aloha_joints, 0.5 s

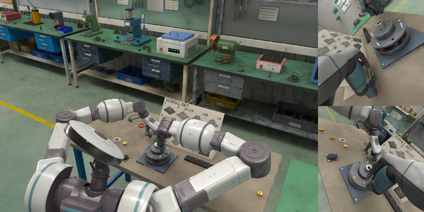R joints -22 125 69 132 76 -63 63, 625 -123 140, 0 0 -100, 95 31 0, 17, tips 22 39 153, 33 76 155, 9 77 155. L joints 129 29 -95 78 122 -60 -64, 841 -15 34, 16 -3 -99, 20 98 0, 28, tips 24 -24 136, 24 -91 136, 9 -54 93. Torso joints 304. Base. Camera -525 -457 1104, 83 25 -50, 29 -96 0
[2.248, 0.501, -1.666, 1.353, 2.126, -1.039, -1.119, 0.24, 0.024, -0.024, 0.136, 0.024, -0.091, 0.136, 0.009, -0.054, 0.093, -0.383, 2.177, 1.204, 2.297, 1.321, -1.107, 1.107, 0.14, 0.022, 0.039, 0.153, 0.033, 0.076, 0.155, 0.009, 0.077, 0.155, 0.304, 0.000, 0.000, 0.000]

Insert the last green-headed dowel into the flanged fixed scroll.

[2.231, 0.475, -1.665, 1.328, 2.118, -1.034, -1.144, 0.23, 0.024, -0.025, 0.133, 0.024, -0.091, 0.135, 0.009, -0.055, 0.093, -0.389, 2.176, 1.201, 2.297, 1.314, -1.103, 1.109, 0.14, 0.021, 0.038, 0.154, 0.033, 0.076, 0.155, 0.009, 0.077, 0.155, 0.307, 0.000, 0.000, 0.000]
